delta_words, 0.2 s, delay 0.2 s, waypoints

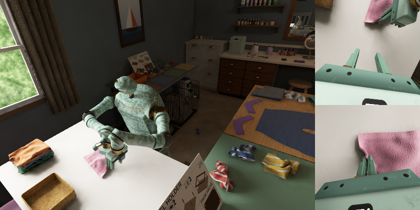R -363 892 844, -4 92 -39, -85 17 49, 4. L -270 766 729, -22 97 12, 58 4 81, 47. Base. Camera 920, -3 49 87, 100 6 0

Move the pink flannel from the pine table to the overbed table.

R right 1 up 1 away 1 tipaway 0 open 13 L left 4 down 2 tipaway 0 B500500500
